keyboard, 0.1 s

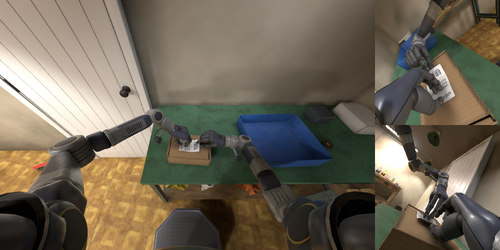R 67 599 364, -83 55 4, -54 -83 11, 8, tips 16 30 124, 15 62 125, 7 44 74, -10 40 66, -21 39 59. L -28 610 370, 4 100 0, -100 4 6, 12, tips 15 -36 123, 24 -63 125, 6 -64 125, -10 -40 66, -22 -39 60. Base. Head 0 50. Camera 703, 0 77 64, 100 0 0

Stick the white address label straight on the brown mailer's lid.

R> z2 L> z9 thumb 0 2 0
